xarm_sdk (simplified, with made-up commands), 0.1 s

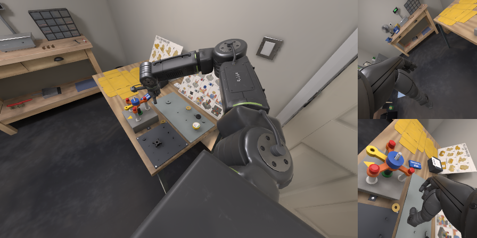R 541 -346 169, -21 -1 -98, 84 -51 -18, 29, tips 13 11 91, 13 68 92, 5 37 62, -9 34 56, -18 33 50. L 501 202 342, 0 0 -100, -100 0 0, 81, tips 13 10 103, 18 -89 104, 3 -90 105, -11 -90 102, -24 -88 86. Base. Head -48 49. Camera 106 -59 594, 44 -49 -75, -74 -67 0
right.set_servo_cartesian([541.1, -345.9, 168.7, -169.8, 6.3, 60.2])
right.set_gripper_position(309)
right.move_thumb(12.7, 10.6, 90.8)
right.move_index(13.0, 68.2, 91.6)
right.move_middle(5.3, 36.6, 62.3)
right.move_ring(-8.7, 33.9, 55.6)
right.move_little(-17.7, 33.3, 49.7)
left.set_servo_cartesian([501.5, 201.6, 341.8, 179.9, 0.0, -89.9])
left.set_gripper_position(850)
left.move_thumb(12.6, 10.3, 103.3)
left.move_index(17.7, -89.0, 104.3)
left.move_middle(3.3, -89.5, 105.2)
left.move_ring(-10.5, -90.1, 102.1)
left.move_little(-23.7, -87.9, 85.7)
base.move(0.0, 0.0, 0.0)
head.move(-48.0, 48.5)

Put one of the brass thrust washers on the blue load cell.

right.set_servo_cartesian([525.1, -355.6, 157.9, -169.6, 9.1, 42.5])
right.set_gripper_position(307)
right.move_thumb(12.3, 10.7, 90.7)
right.move_index(12.9, 67.6, 91.7)
right.move_middle(5.3, 36.6, 62.4)
right.move_ring(-8.8, 33.8, 54.9)
right.move_little(-17.4, 33.3, 49.7)
left.set_servo_cartesian([501.5, 201.6, 341.8, 179.9, -0.1, -89.9])
base.move(-0.1, 0.0, 0.0)
